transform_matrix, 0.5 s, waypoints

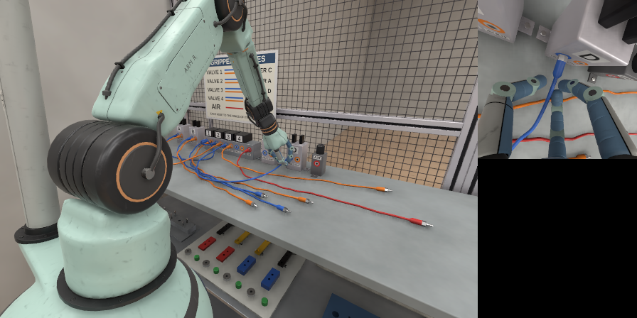R 613 43 55, 45 -22 -87, -17 -97 15, 15, tips 0 -26 147, 8 5 147, -9 5 147. Base. Camera -149 -323 366, 74 58 -34, 61 -79 -2
matrix: 0.877 -0.170 0.450 0.613 -0.078 -0.973 -0.216 0.043 0.475 0.155 -0.867 0.055; gripper: 0.015; thumb: 0.000 -0.026 0.147; index: 0.008 0.005 0.147; middle: -0.009 0.005 0.147
base: 0.000 0.000 0.000

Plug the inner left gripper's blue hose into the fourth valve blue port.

matrix: 0.862 -0.277 0.425 0.584 -0.180 -0.950 -0.254 0.046 0.474 0.143 -0.869 0.098; index: 0.009 0.005 0.147; middle: -0.009 0.004 0.147
